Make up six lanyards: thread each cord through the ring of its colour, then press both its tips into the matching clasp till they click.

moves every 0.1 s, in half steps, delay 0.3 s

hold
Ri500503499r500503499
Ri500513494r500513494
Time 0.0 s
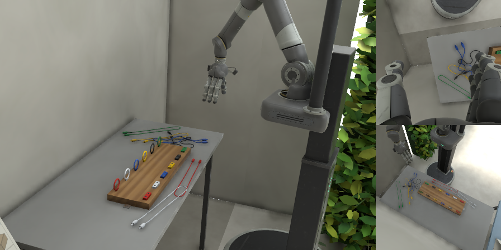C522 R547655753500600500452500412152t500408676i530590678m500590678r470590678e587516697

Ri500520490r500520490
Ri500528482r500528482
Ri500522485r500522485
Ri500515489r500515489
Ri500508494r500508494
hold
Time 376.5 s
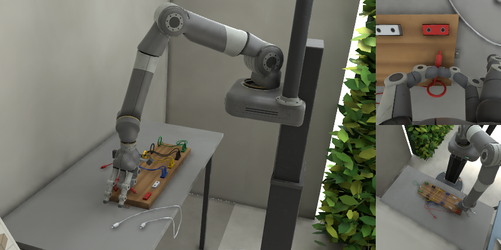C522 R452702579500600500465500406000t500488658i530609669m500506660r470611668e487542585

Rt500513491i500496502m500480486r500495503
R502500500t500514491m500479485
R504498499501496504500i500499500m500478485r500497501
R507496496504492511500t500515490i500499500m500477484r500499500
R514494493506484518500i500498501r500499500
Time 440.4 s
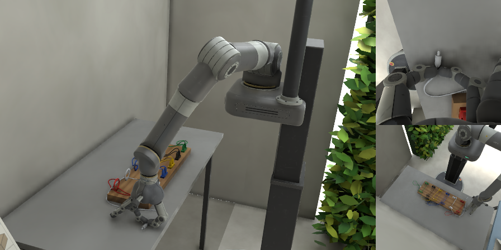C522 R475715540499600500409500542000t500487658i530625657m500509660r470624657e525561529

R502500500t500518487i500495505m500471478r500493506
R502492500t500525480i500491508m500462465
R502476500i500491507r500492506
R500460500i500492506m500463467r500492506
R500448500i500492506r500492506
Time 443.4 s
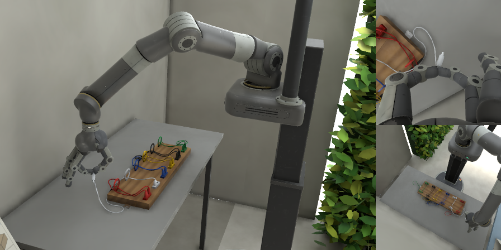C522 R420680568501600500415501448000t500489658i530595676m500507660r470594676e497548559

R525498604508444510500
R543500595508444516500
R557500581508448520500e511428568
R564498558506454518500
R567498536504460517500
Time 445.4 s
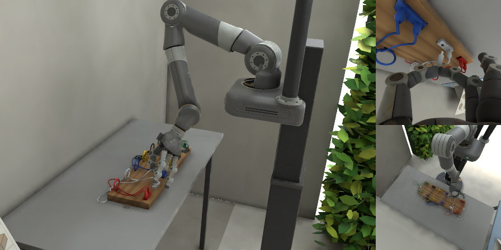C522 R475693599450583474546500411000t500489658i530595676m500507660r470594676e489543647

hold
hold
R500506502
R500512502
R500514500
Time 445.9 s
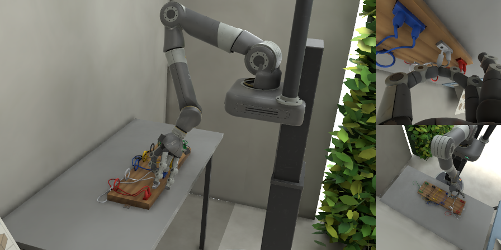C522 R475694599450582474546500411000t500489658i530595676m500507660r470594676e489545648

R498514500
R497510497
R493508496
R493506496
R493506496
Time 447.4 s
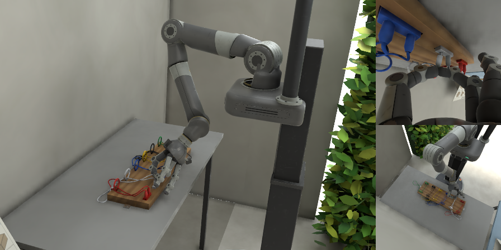C522 R476698598435568466547500412000t500489658i530595676m500507660r470594676e490563660

Rt500515491i500506497m500477484r500506497
Rt500513492i500506497m500480486r500507497
R500506502t500510494i500507496m500483489r500507496
R500512502t500508495i500507496m500486492r500507496
R500518502t500506496i500507496m500489494r500507496
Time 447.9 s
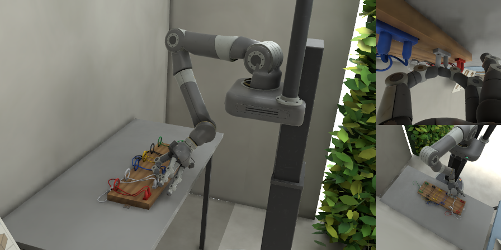C522 R478698598430561463546500411000t500489658i530600674m500507661r470601673e494573667

R500522502t500504498i500508495m500493497r500507496
R501522502i500508495r500507495
Rt500505498i500506496m500492496r500505496
Rm500491496
R501508504
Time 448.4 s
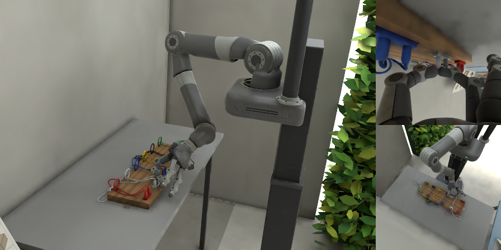C522 R478700598430561463547500412000t500487658i530611668m500508660r470612667e494575667

R501500504t500506497m500489495e504498507
R500492502e504490507
R500484502t500507496m500488494r500499501
R500488500t500506497i500499500m500490495
Rt500505498m500493497
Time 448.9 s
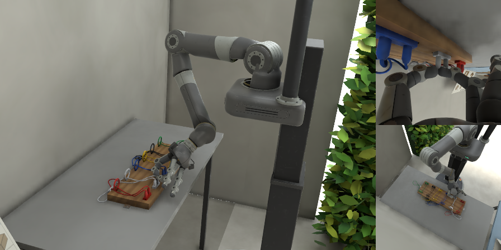C522 R478700598430562463546500411000t500487658i530615665m500508661r470616664e494574667

R500498500i500501500
hold
Rm500493496r500501499
R501498502i500502498
R501494502
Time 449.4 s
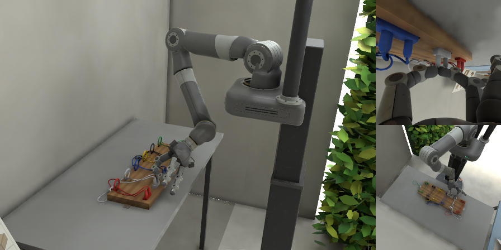C522 R478697599430561463546500411000t500487659i530616664m500508661r470615665e495572668

hold
hold
Ri500505496
hold
R500502500
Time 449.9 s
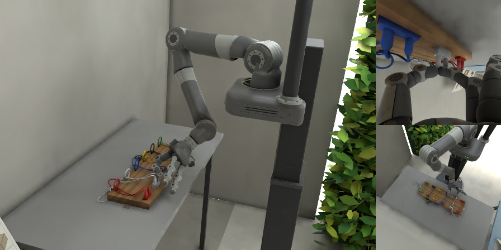C522 R478697599430561463546500411000t500487659i530614666m500508661r470616664e495572668

R500510498t500501498i500505496m500497497r500502499
R500516498t500495498i500505496m500505498r500506495
R500512500500500498500t500491500i500508493m500511499r500508493
Rt500491500i500505495m500512500r500507494
Rt500494500m500508500
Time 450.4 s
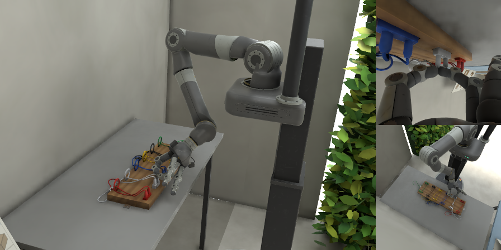C522 R478698599430561463546500411000t500487659i530618663m500508661r470617663e495573668

R502498500i500502498m500503500
R504494501i500505496
R506490501i500505496
R509482504
R509478506
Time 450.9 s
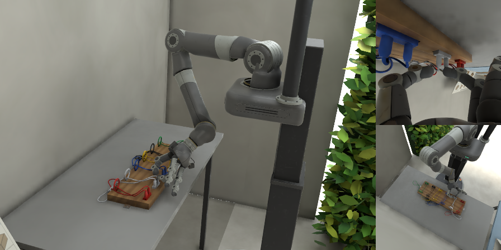C522 R478699599430562463546500411017t500479658i530620661m500519660r470625657e494573668

R501478506502500499500
R491478504503500495500t500496500m500504500
R478466505507500487500t500488500m500513500
R471452508508500481500t500483505m500521509e496378456
R465442510511500478500t500481511m500519512e514362456
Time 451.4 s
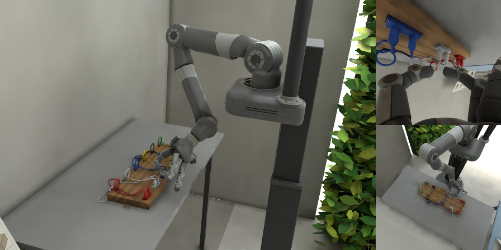C522 R479694600431563464546500411018t500478658i530624658m500519660r470625657e495568668

R464438512512500476500t500486511e532362462
R462434512512500476500e544364461
R460432513514500475500e554372455
R460434511514500475500
R465440508512500476500
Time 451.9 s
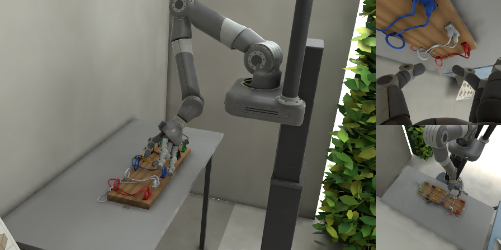C522 R471680603444578471546500411061t500458667i530623658m500542671r470625657e497537658

R472454506508500481500
R480470506505500489500
R488484505503500495500
hold
R500500500
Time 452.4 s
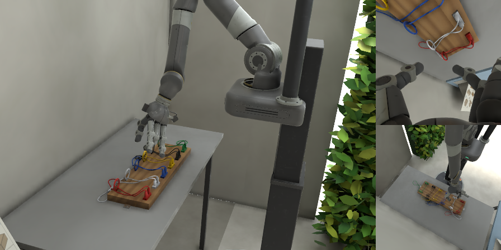C522 R462664605461590479546500411064t500455670i530623658m500542672r470625657e510509643

hold
hold
hold
hold
hold
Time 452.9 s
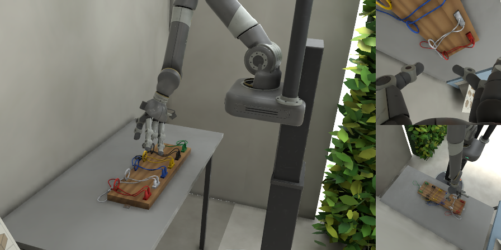C522 R461663606462591480546500411063t500456670i530623658m500542672r470625657e511507640

hold
hold
hold
hold
hold
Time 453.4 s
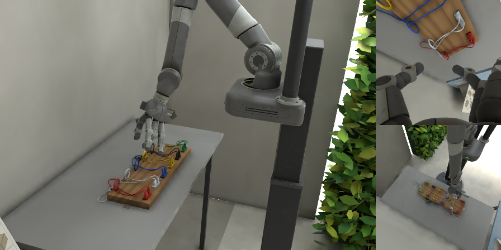C522 R461663606462591480546500411063t500456670i530623658m500542672r470625657e511507640

hold
hold
hold
hold
hold
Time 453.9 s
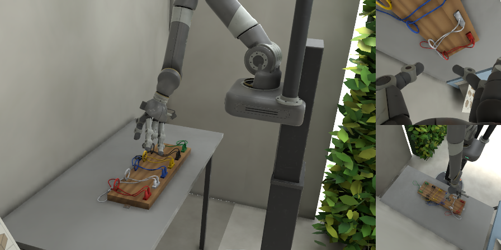C522 R461663606462591480546500411063t500456670i530623658m500542672r470625657e511507640

done
